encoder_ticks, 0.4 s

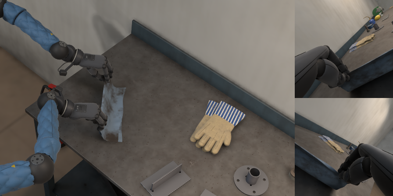R joints 98 -12 -98 83 -153 94 -76, 580 146 970, 48 0 -88, 87 -12 47, 0, tips 14 39 124, 24 48 124, 6 51 125, -13 48 121. L joints -49 107 45 115 22 -30 85, 608 359 973, 47 -10 -88, -87 7 -48, 0, tips 16 -38 124, 24 -50 125, 6 -50 124, -13 -48 121. Torso joints 292. Camera 545 -973 2427, 11 64 -76, 99 -8 8
3169,1915,933,2987,306,3122,1187,0,14,39,124,24,48,124,6,51,125,-13,48,121,1485,3266,2555,3359,2297,1708,3011,0,16,-38,124,24,-50,125,6,-50,124,-13,-48,121,292

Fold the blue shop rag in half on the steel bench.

3078,1888,901,3070,222,3232,1253,0,23,77,103,22,26,112,6,39,118,-12,47,121,1486,3146,2462,3468,2094,1686,3099,0,23,-76,103,22,-26,112,6,-39,118,-12,-49,121,293
